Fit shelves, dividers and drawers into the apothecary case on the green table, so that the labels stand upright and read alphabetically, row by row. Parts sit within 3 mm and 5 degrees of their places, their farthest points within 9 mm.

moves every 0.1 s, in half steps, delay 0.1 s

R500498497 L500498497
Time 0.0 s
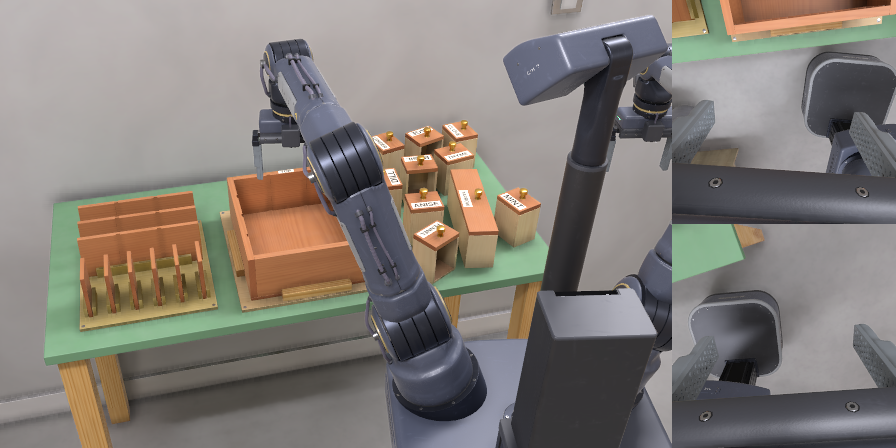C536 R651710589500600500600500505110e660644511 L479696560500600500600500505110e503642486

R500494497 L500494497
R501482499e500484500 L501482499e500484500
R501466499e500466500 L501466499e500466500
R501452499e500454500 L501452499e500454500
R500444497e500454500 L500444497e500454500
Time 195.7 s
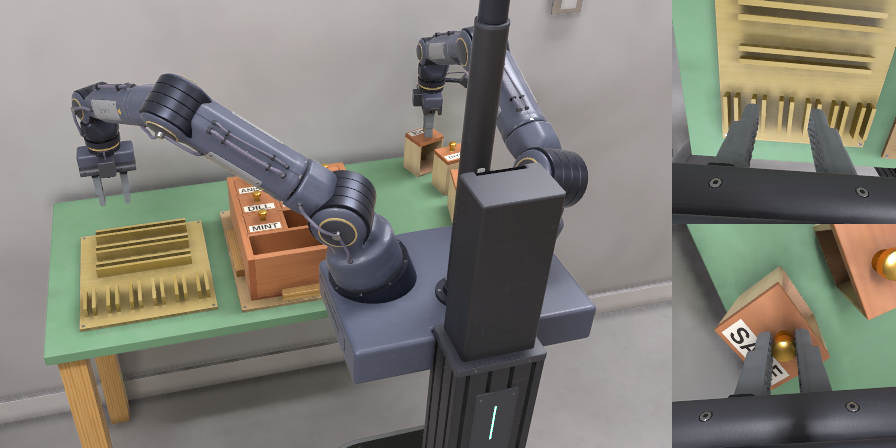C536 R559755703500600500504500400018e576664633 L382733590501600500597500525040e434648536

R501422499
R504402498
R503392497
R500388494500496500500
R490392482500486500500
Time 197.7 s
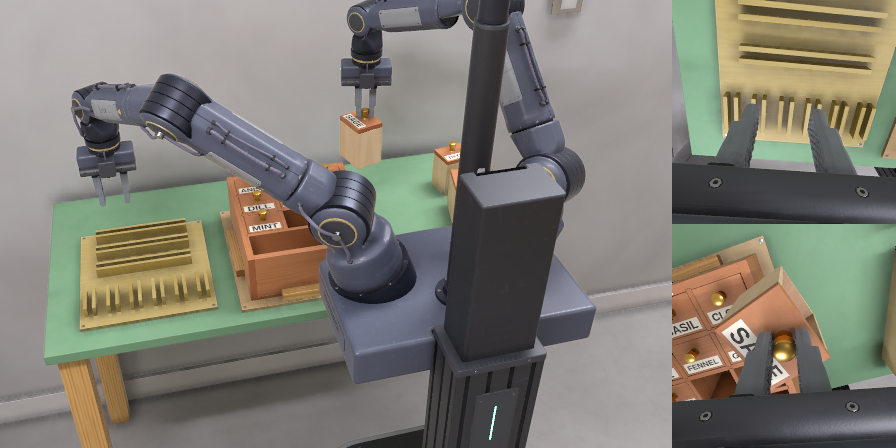C536 R514713649500600500600500509018e572629602 L382733590501600500597500525040e434648537

R435496420500432500500
R435498420499434501500
R434500419499432501500
R435498420499432501500
R434500419500430500500
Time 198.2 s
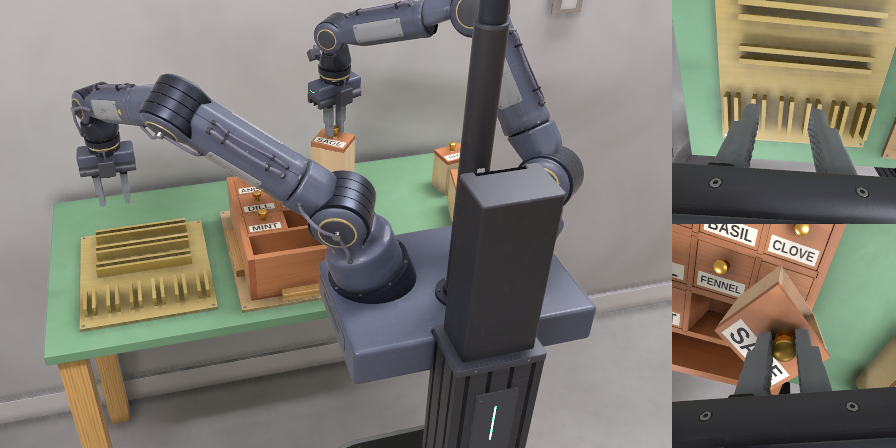C536 R496713628500600500576500565018e566630598 L382733590501600500597500525040e434648537

R435504420500432500500
R444514428500440500500
R454524441500450503500
R469532460500466503500
R485534478499482501500
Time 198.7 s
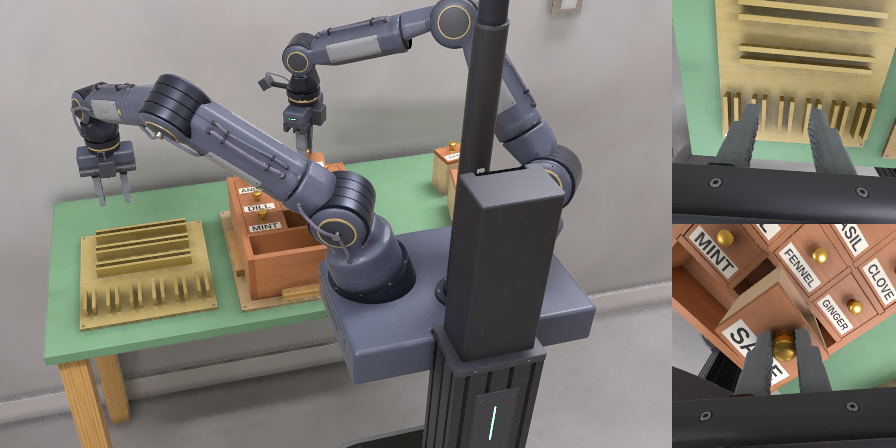C536 R481717610500600500532500595018e556634595 L382733590501600500597500525040e434648537

R497522492
hold
hold
R503498497
hold
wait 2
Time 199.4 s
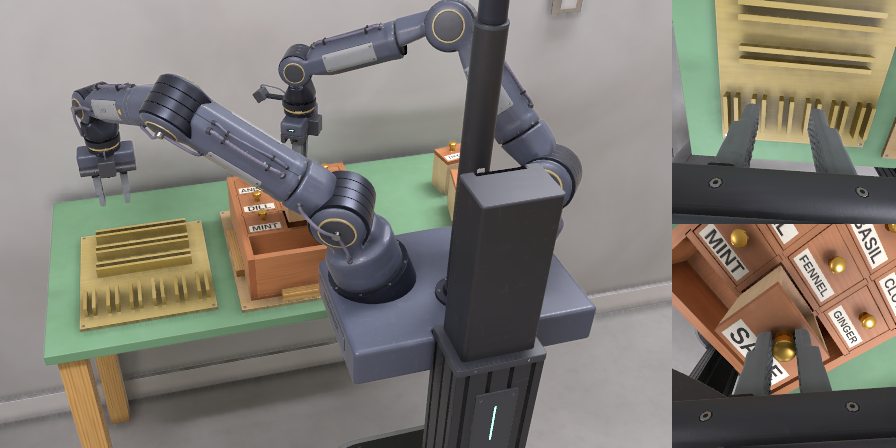C536 R480721608500600499527501596018e553636596 L382733590501600500597500525040e434648537

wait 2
R501510499
R501520499
R503522500501500499500
R503518500
R501516499
R503514500
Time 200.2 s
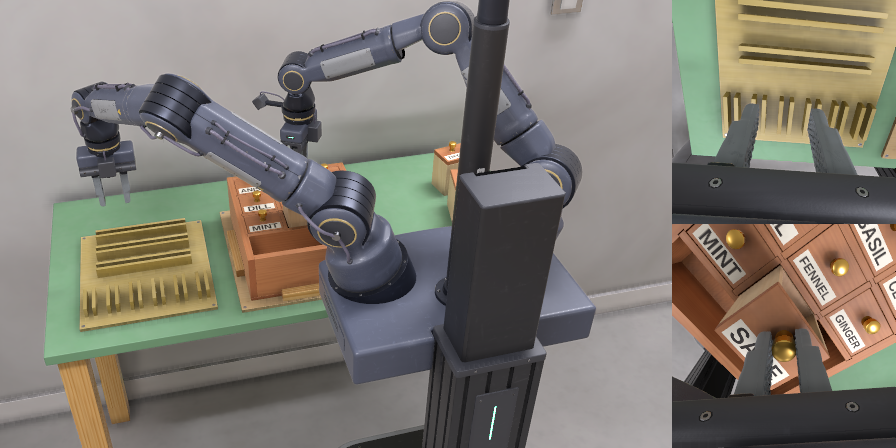C536 R480725608500600500527500596018e552638596 L382733590501600500597500525040e434648537

R503508500
hold
hold
hold
R503518497
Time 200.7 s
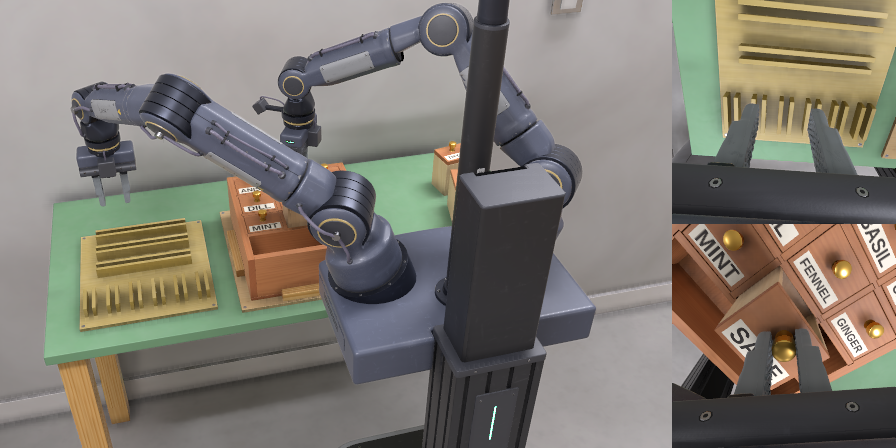C536 R480728608500600500527500596018e551638596 L382733590501600500597500525040e434648537

R503540497
R504558498
R504562498
R503566497
R503562497
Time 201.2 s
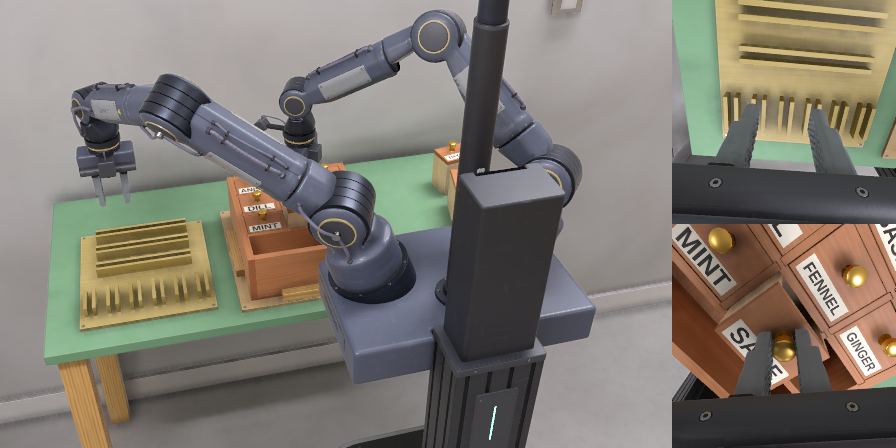C536 R480740608500600500527500596018e548642598 L382733590501600500597500525040e434648537

R503548497
R503532497
R503520497
R503518497
hold
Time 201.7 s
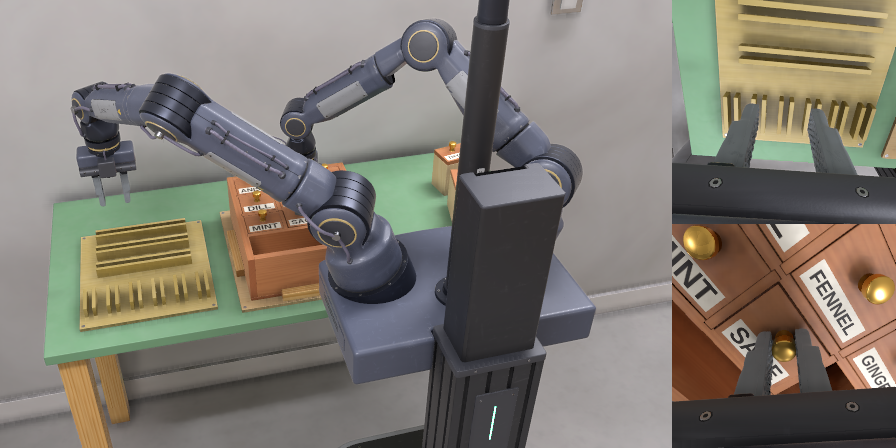C536 R480751608500600500527500596018e544647599 L382733590501600500597500525040e434648537

R503504497
hold
hold
R501498499
hold
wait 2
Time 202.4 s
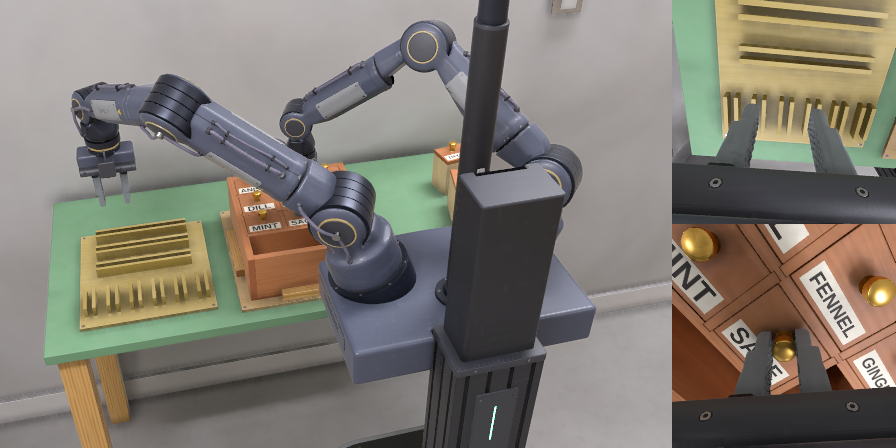C536 R479751608500600500527500596018e544648599 L382733590501600500597500525040e434648537

R504498498501500501522
hold
R501498499500500500500
hold
hold
hold
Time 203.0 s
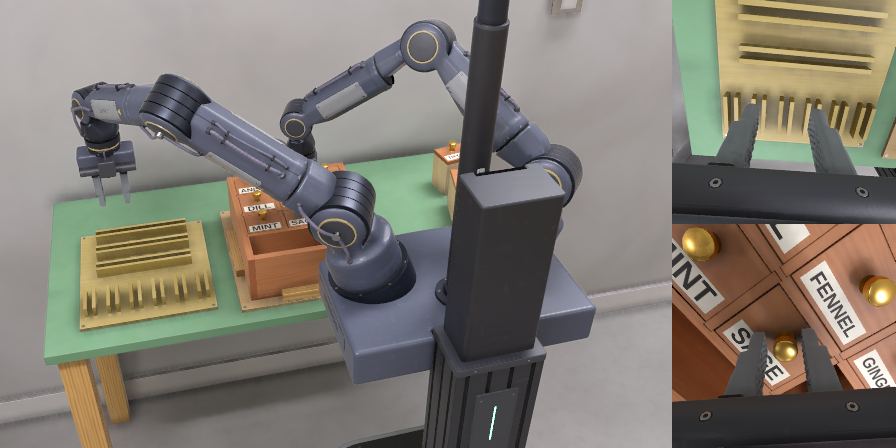C536 R479751608500600500527500596035e544648599 L382733590501600500597500525040e434648537

hold
R504484498
R504466498
R520448511499504501500
R542440528500510500500
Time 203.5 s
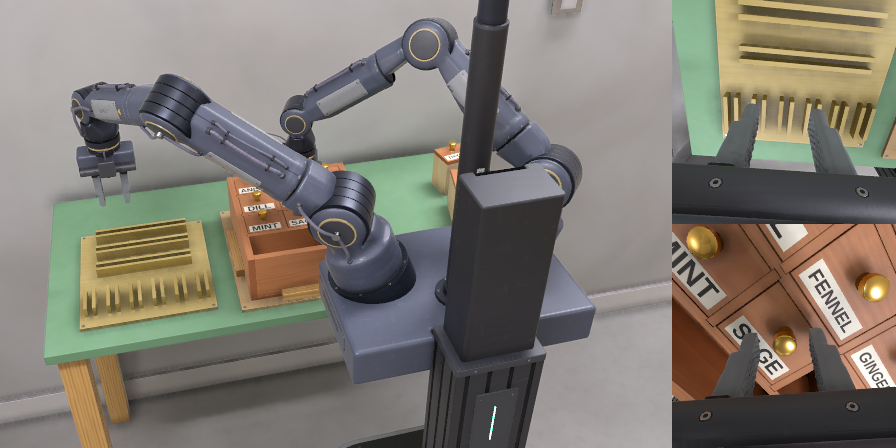C536 R480748608500600500527500596040e545646599 L382733590501600500597500525040e434648537

R568454550500516500500
R584476563500520500500
R591494569500524500500
R593500571500524500500
R593502571500524500500
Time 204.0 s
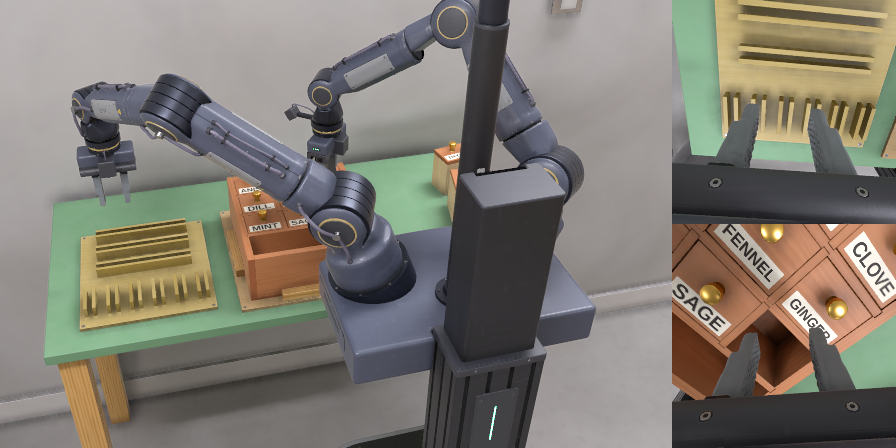C536 R496739621500600500541500591040e559637603 L382733590501600500597500525040e434648537

R593502571500524500500
R591500569500524500500
R594500572501524499500
R591502569501522499500
R593502571500522500500
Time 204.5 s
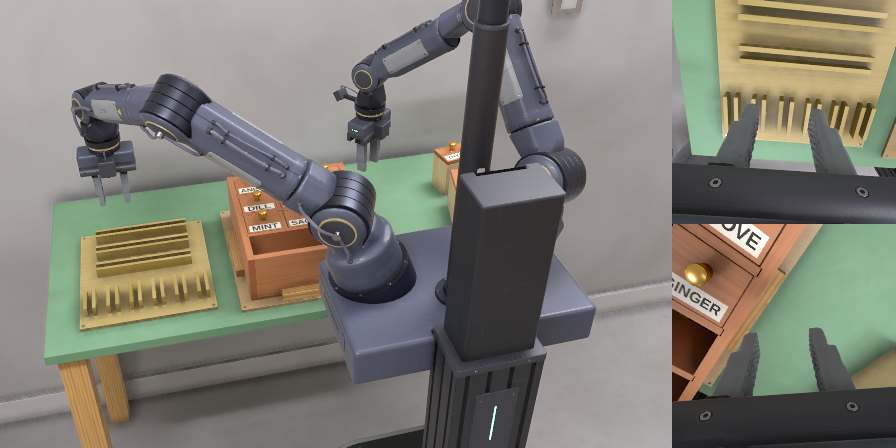C536 R520740641500600500560500580040e574633609 L382733590501600500597500525040e434648537

R593502571500524500500
R596502574500524500500
R593500571500524500500
R594500572500524500500
R594502572501524499500
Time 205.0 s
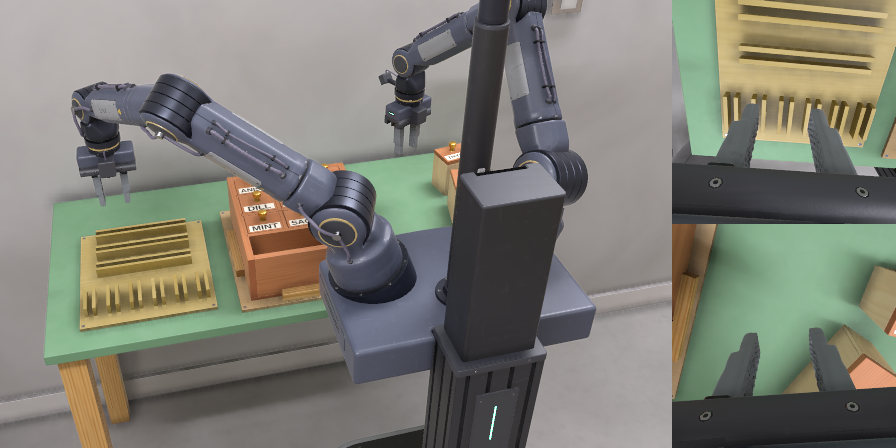C536 R543740660500600500575500566040e587634615 L382733590501600500597500525040e434648537

R591502569501524499500
R590502568500524500500
R587502568500522500500
R574502556500518500500
R554500539501512501500
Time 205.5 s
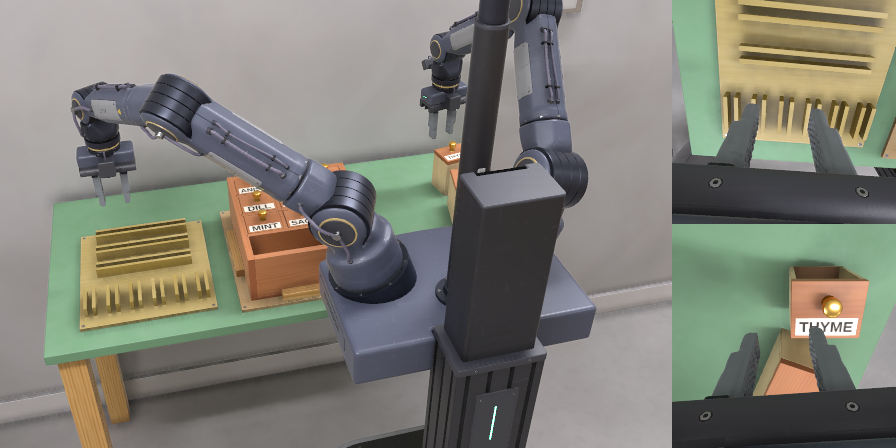C536 R566741679500600500588500548040e596639621 L382733590501600500597500525040e434648537

R530498520503508500500
R513498507
hold
hold
R501518499
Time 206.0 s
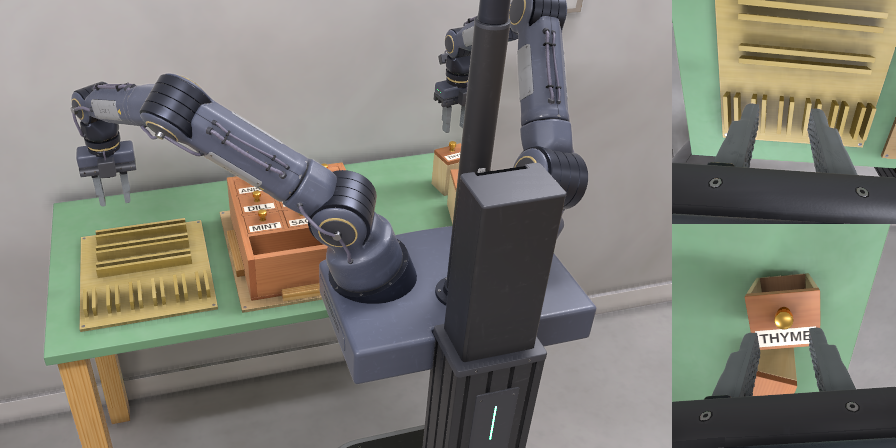C536 R573741685500600501591500542040e599641623 L382733590501600500597500525040e434648536

R501536501
R503548500
R503548500
R501544499
R501534499
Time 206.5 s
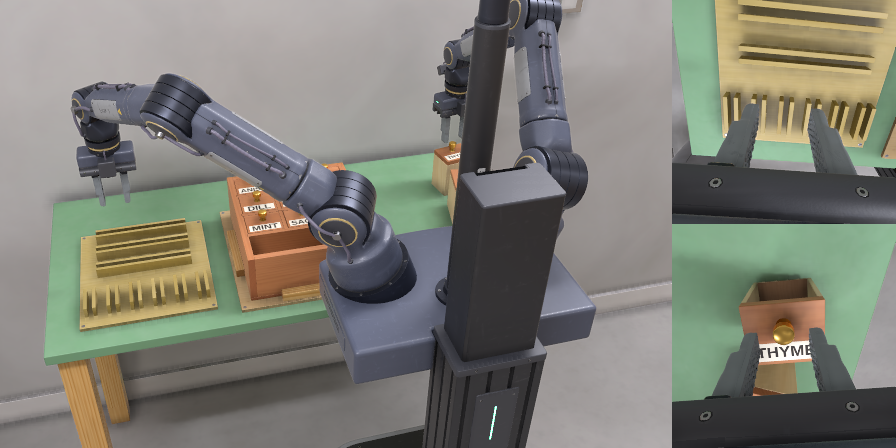C536 R573750685500600501591500542040e597645626 L382733590501600500597500525040e434648537

R501520499
hold
hold
R504498498500500500460
hold
hold
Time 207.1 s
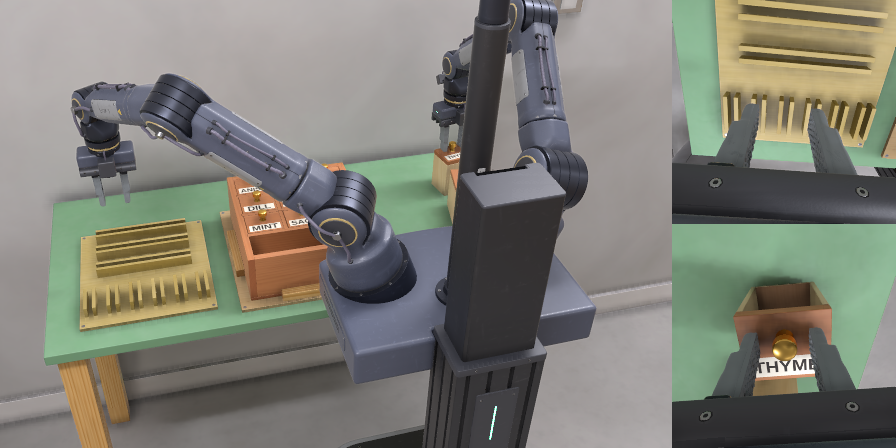C536 R573755685500600501591500542040e597647628 L382733590501600500597500525040e434648536

hold
hold
hold
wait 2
R501478499
R501454499
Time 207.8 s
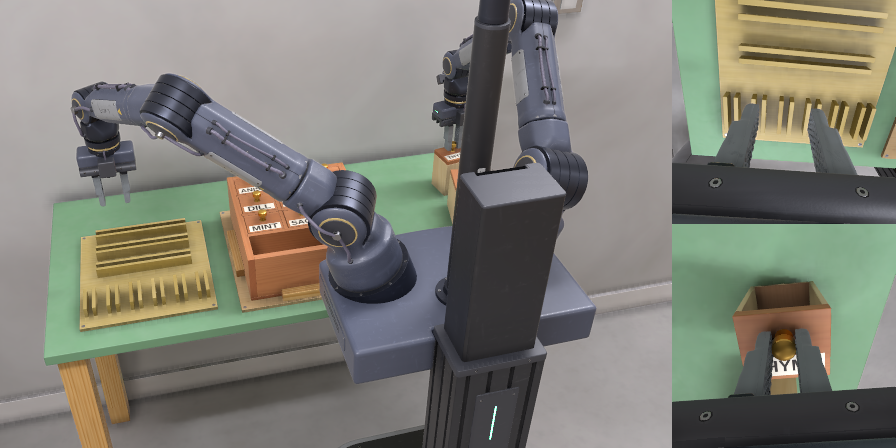C536 R573755685500600501591499542018e597647628 L382733590501600500597500525040e434648537

R501424499
R501404499
R498390496
R493390490
R477398475499502501500
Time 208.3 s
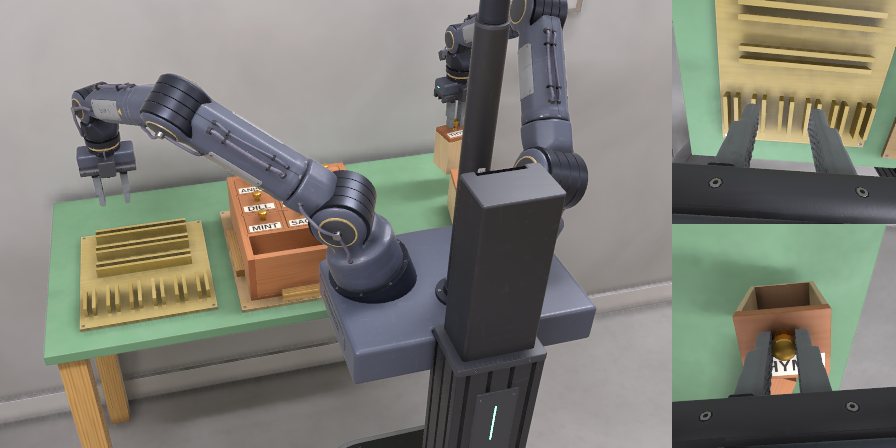C536 R573736685500600501591499542018e599639621 L382733590501600500597500525040e434648536

R461414457
R442444439500504500500
R430470429500506500500
R423488422500506500500
R423494422500506500500
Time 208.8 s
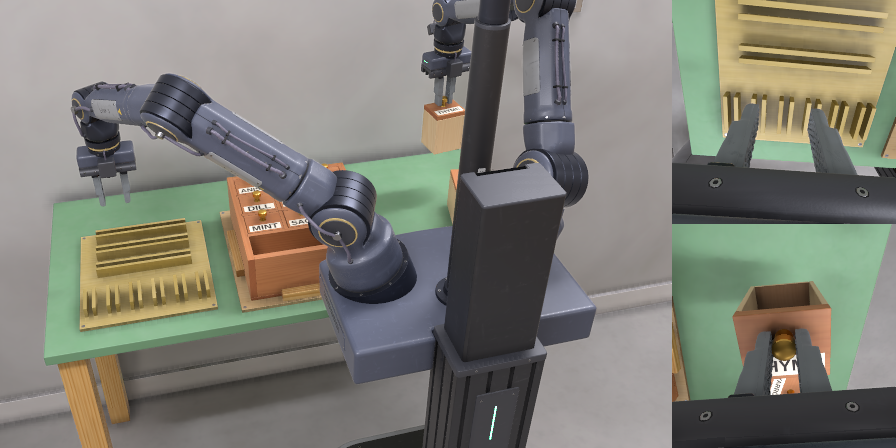C536 R561718673500600501592500540018e597629610 L382733590501600500597500525040e434648537

R423498422500506500500
R423500422499506501500
R423500422499506501500
R421498420500506500500
R423498422500506500500
